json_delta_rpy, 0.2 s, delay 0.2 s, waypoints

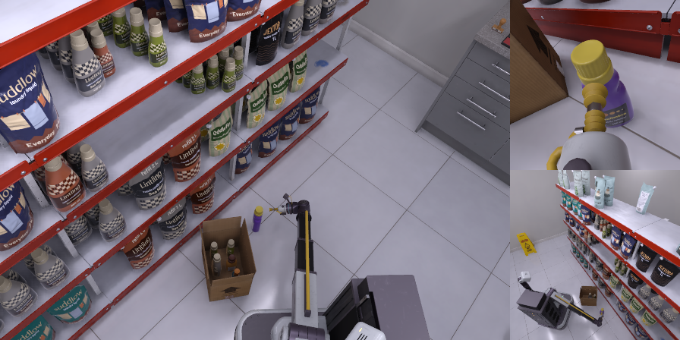R 74 -803 214, 95 -7 -29, -10 -99 -7, 40. Camera 436 368 2390, -11 -55 -83, -99 5 10

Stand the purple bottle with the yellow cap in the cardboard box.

{"arm": {"position": {"x": 6.1, "y": 0.3, "z": 29.0}, "rotation": {"roll": 8.9, "pitch": 14.8, "yaw": -3.4}}}
